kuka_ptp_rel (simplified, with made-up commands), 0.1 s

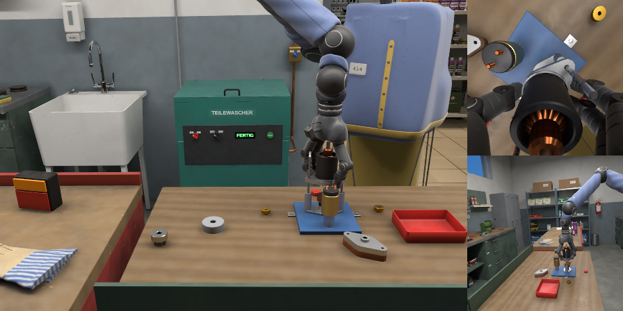R joints 124 10 -126 112 -51 21 -58, 666 46 121, 0 0 -100, -40 -92 0, 60, tips 0 -42 176, 15 43 178, -15 39 178. Torso joints 673. Base. Camera 1693 437 578, -78 -53 -34, -56 83 -2

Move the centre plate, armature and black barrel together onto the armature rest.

PTP_REL {A1 1.05, A2 0.20, A3 0.40, A4 -0.01, A5 -0.30, A6 1.19, A7 -0.06}
GRIP(45.2)
